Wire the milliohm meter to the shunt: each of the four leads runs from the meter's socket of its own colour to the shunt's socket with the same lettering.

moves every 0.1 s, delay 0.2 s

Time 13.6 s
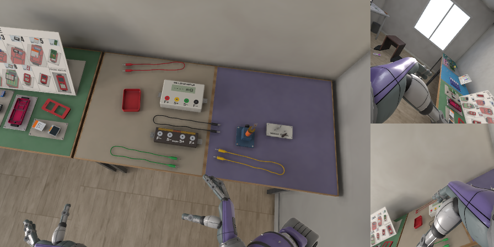C571 R507672264423542547551496586096t515488623i521606624m504606625r487607622e585703235 L398692251463532587592500539096t515512623i521394624m504394625r487393622e387653177

hold
Lm500502500
Li498500500m500519499r500511501
Li496500500m500544485r500542494
Li495500500m501556462r502564467
Lm502542456r503552448
Li498500500m502519468r503525455
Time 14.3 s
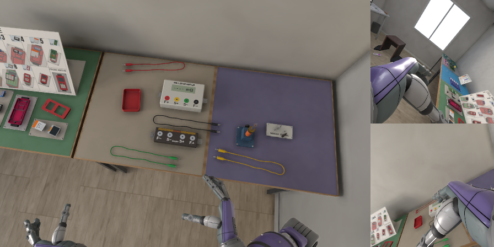C571 R507672264423542547551496586096t515488623i521606624m504606625r487607622e585703235 L398692251463532587592500539087t515512623i518395624m504426618r487421620e387653177

Lr501504475
Lm501502493
Li500501500m500500495r500500496
L500499500t500494501i500506501
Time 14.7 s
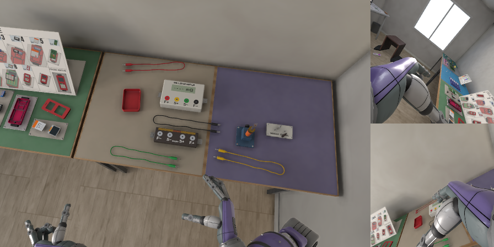C571 R507672264423542547551496586096t515488623i521606624m504606625r487607622e585703235 L398692251463532587592500539072t515512623i516395624m506456579r490460569e387653177

Lt500489501i500511501
L500499500t500488501i499514499
L500499500t500489499i499514492
Lt500489493i500514485
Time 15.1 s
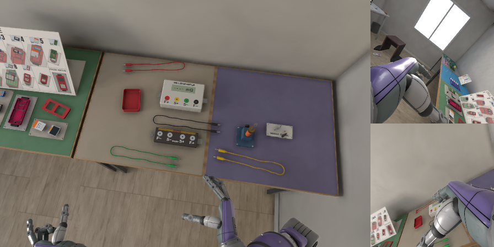C571 R507672264423542547551496586096t515488623i521606624m504606625r487607622e585703235 L398691251463532587592500539059t515504624i516404625m506456574r490460566e387653176

Lt500487486i501512485
Lt501489484i502510490
Lt501491488i502510496
Lt501489494i501509499
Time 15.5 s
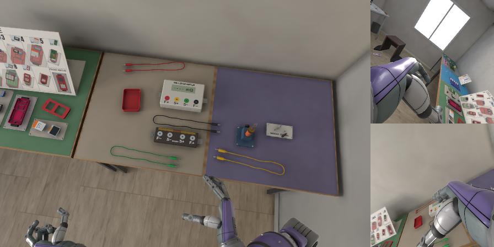C571 R507672264423542547551496586096t515488623i521606624m504606625r487607622e585703235 L398691251463532587592500539034t516488615i516422610m506456574r490460566e387653176

Lt500490498i500505500 B501499500
Lt501489499i500505500 B506496499
Lt500500499i501502499 B513489498
Lt500506500i500501500 B522482497
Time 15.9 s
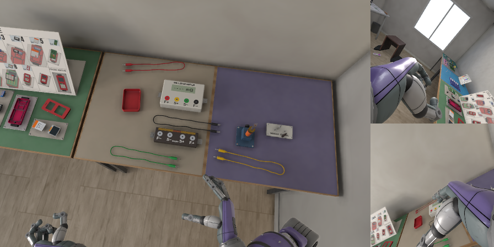C571 R507672264423542547551496586096t515488623i521606624m504606625r487607622e585703235 L398691251463532587592500539017t517476607i517432608m506456574r490460566e387653177

Lt500502500i500502500 B530476497
Lt500498500 B536471496
B540467495
Lt500495500 B541466495
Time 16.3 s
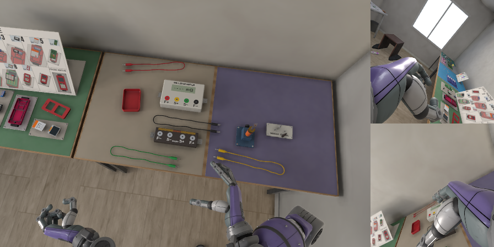C571 R515672278423542548552496586096t515488623i521606624m504606625r487607622e593703249 L405691266464532588593500538016t517476606i517434608m506456574r490460566e394653192

Lt500497500i500504499 B543465495
Lt501491497i502510496m500500497r500500497 B541466495
Lt501498500i500499500m500500501r500499500 B538469496
Li499497501m500500501 B534472496
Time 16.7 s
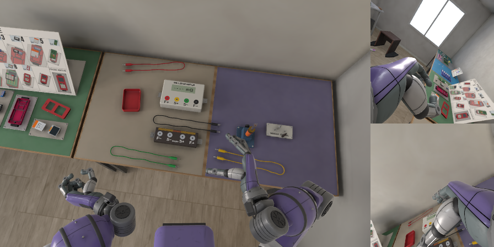C571 R527673299424542549553497585096t515488623i521606624m504606625r487607622e604703268 L418691289466532588593500536008t517471606i518439607m506456574r490460566e404653215

Lt500503502r500500501 B527478497
B521483497
B512490498
hold
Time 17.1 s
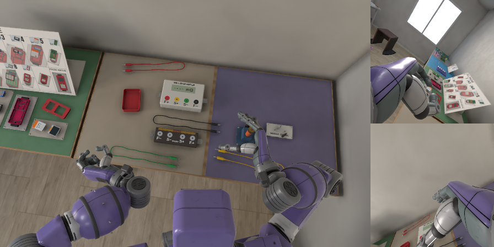C571 R535673312424542550554497584096t515488623i521606624m504606625r487607622e611703279 L425691303466532588593500536009t518471606i518436608m506456574r490460566e411653228

hold
hold
hold
hold
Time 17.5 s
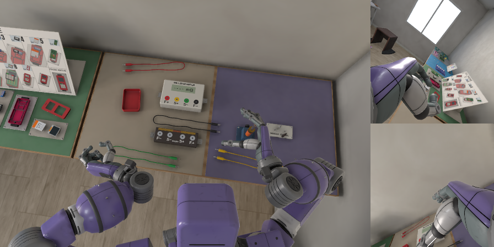C571 R536672314424542550554496584096t515488623i521606624m504606625r487607622e613703283 L426691305466532589594500535010t518471607i518436608m506456574r490460566e413653232

hold
hold
hold
L499502500499500499500
L496507498498499496500
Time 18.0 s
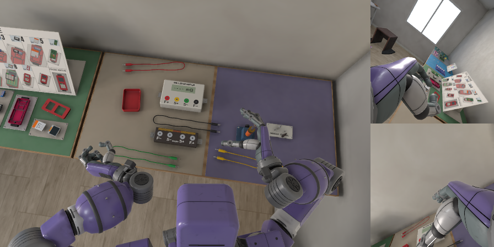C571 R536672314424542550554496584096t515488623i521606624m504606625r487607622e613703282 L427691305467532589594500535010t518471607i518436608m506456574r490460566e413653231

L493513496497498492500e494502493
L491520493495498488500e493501488
L490526491494497483500e490503484
L490532488493496478500e487506481
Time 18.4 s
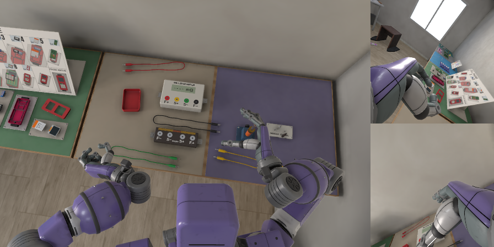C571 R536672314424542550554496584096t515488623i521606624m504606625r487607622e613703283 L424697304469540586592492537010t518471607i518436608m506456574r490460566e410654229

L493538485493495473500e485509479
L499540482493494468500e484511477
L507542480494493462500e482515474
L517540480496492457500e482518473
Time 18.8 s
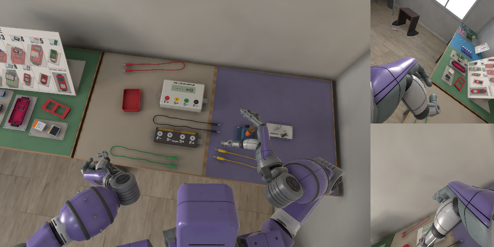C571 R536672314424542550554496584096t515488623i521606624m504606625r487607622e613703283 L422713297482557580580461546010t518471607i518436608m506456574r490460566e404657220

L528536482498490452500e481522472
L538526485500488448500e482526472
L546514491501486444500e482530473
L549499498502484441500e482535476
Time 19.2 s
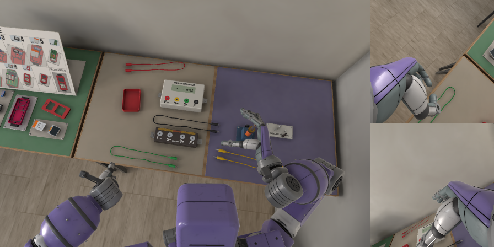C571 R536673314424542550554496584096t515488623i521606624m504606625r487607622e613703282 L432727290509562578539426555010t518471607i518436608m506456574r490460566e399663211

L548483505503481437500e483540477
L540469512503478436500e485543481
L528458518502476435500e487548486
L513453523499474435500e489551491
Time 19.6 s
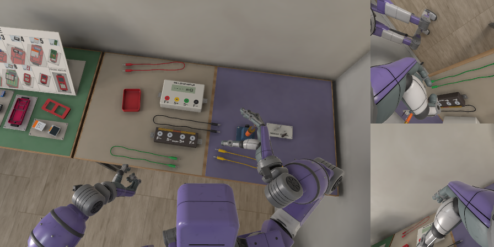C571 R536673314424542550554496584096t515488623i521606624m504606625r487607622e613703283 L453724291533538586454427550010t518471607i518436608m506456574r490460566e392677201

L497455527496473435500e491553494
L483465529492474438500e494552501
L475479530487475440500e497552506
L473496530481476443500
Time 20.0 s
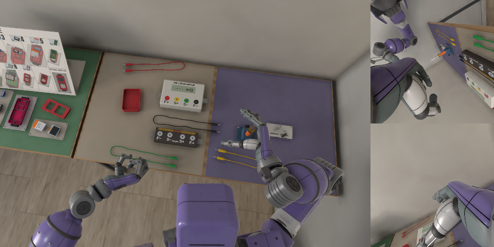C571 R536672314424542550554496584096t515488623i521606624m504606625r487607622e613703283 L456704301519514597402503519010t518471607i518436608m506456574r490460566e387697196

L476513529476479447500
L485529525473483452500e505544520
L497541520470487457500e507541522
L510547513467491464500e509536524
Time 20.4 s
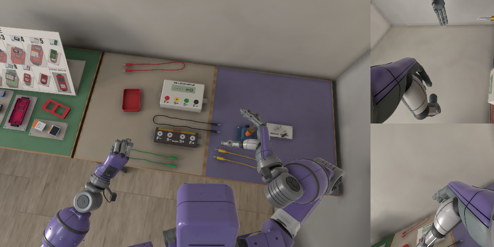C571 R536672314424542550554496584096t515488623i521606624m504606625r487607622e613703282 L445705313505535593436573476010t518471607i518436608m506456574r490460566e387716200

L522550507466495469500
L531549499467498476500
L536547493467501480500
L538541487469504485500e510517524
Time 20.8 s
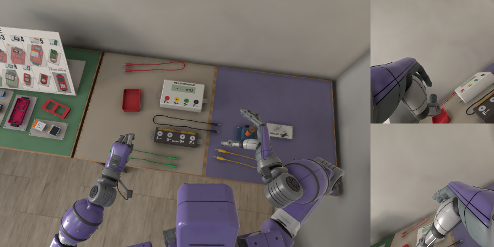C571 R536673314425542550554496584096t515488623i521606624m504606625r487607622e613703282 L453729317525572565484569430010t518471607i518436608m506456574r490460566e391734213

L536533483473505489500
L534527481476506492500
L528520482481506495500
L523515484485506497500
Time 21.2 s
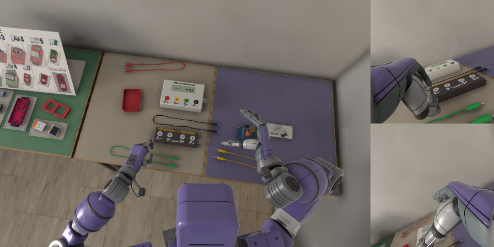C571 R536673314425542550554496584096t515488623i521606624m504606625r487607622e613703283 L468744310542584533489541409010t518471607i518436608m506456574r490460566e395739221

L517511487489504498500
L510507492493503499500
L504502496
hold
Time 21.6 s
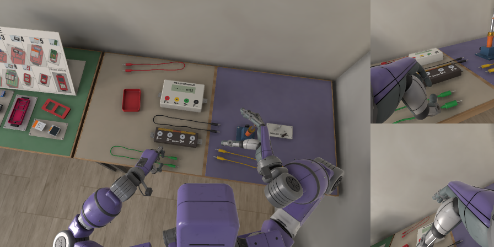C571 R536672314424542550554496584096t515488623i521606624m504606625r487607622e613703283 L477750303548587512484522404010t518471607i518436608m506456574r490460566e397742227

hold
L501501500
L503504499
L507508498
L512513498499500500500
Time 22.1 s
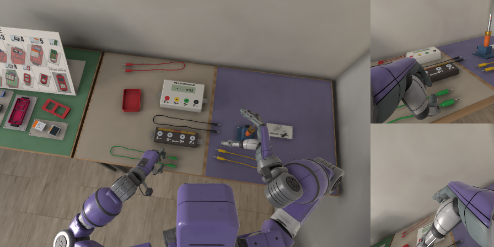C571 R536672314424542550554496584096t515488623i521606624m504606625r487607622e613703283 L478751302548587511483521404010t518471607i518436608m506456574r490460566e398742227

L515517497499501500500
L514519497
L511518497
L506515499
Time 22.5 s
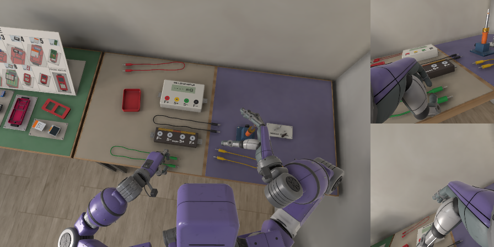C571 R536673314424542550554496584096t515488623i521606624m504606625r487607622e613703283 L482756301548587510483520404010t518471607i518436608m506456574r490460566e400746228

L502513500
L500510500
L500507500
hold
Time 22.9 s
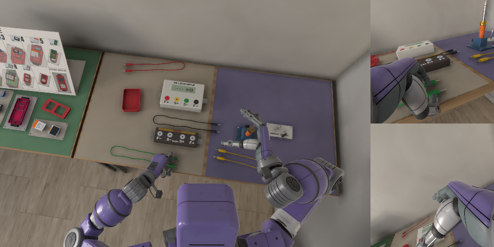C571 R536672314424542550554496584096t515488623i521606624m504606625r487607622e613703283 L485763301548587509482520404010t518471607i518436608m506456574r490460566e403750227

hold
L500504501
Lt498501502
Lt498498502i500503500
